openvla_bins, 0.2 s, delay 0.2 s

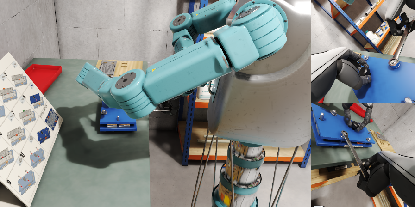R 43 41 1156, -5 87 49, -62 -41 67, 0, tips 18 40 106, 21 50 107, 6 45 63. L -141 -8 1160, 5 72 69, -38 65 -65, 19, tips 17 -32 122, 26 -66 126, 5 -67 125. Base. Camera 635, 5 -87 -49

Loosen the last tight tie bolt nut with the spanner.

121 124 135 129 112 119 0 128 128 128 128 128 128 128 128 128 128 128 128 128 128 128 12 128 128 128 128 128 128 128 128 128 128 128 128
